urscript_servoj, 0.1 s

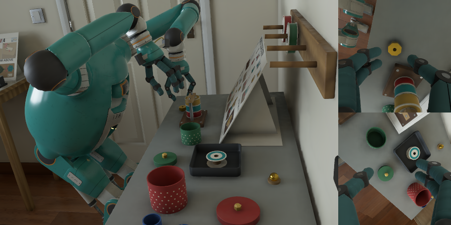R joints 127 96 -58 135 -77 93 -80, 429 -241 971, 38 1 -92, 80 -50 33, 71, tips 0 -45 145, 12 44 147, -12 43 147. L joints 135 64 -90 133 -77 76 117, 367 90 827, 1 -1 -100, 93 35 0, 43, tips 0 31 146, 12 -30 147, -12 -29 146. Torso joints 313. Base. Camera 735 -1157 1287, -30 88 -38, 95 27 -12
servoj([2.2122, 1.6817, -1.0103, 2.3542, -1.3476, 1.6299, -1.3949]) # right
rq_move(111) # right
set_thumb([0.000, -0.045, 0.145]) # right
set_index([0.012, 0.044, 0.147]) # right
set_middle([-0.012, 0.043, 0.147]) # right
servoj([2.3631, 1.1099, -1.5623, 2.3203, -1.3470, 1.3261, 2.0390]) # left
rq_move(168) # left
set_thumb([0.000, 0.031, 0.146]) # left
set_index([0.012, -0.030, 0.147]) # left
set_middle([-0.012, -0.029, 0.146]) # left
set_torso([0.313])
set_base([0.000, 0.000, 0.0000])

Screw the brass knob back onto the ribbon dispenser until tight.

rq_move(110) # right
set_index([0.012, 0.043, 0.147]) # right
servoj([2.3269, 1.0919, -1.5959, 2.3207, -1.4094, 1.2957, 2.0523]) # left
set_thumb([0.000, 0.030, 0.146]) # left
set_index([0.012, -0.029, 0.146]) # left
set_base([0.000, 0.000, -0.0002])
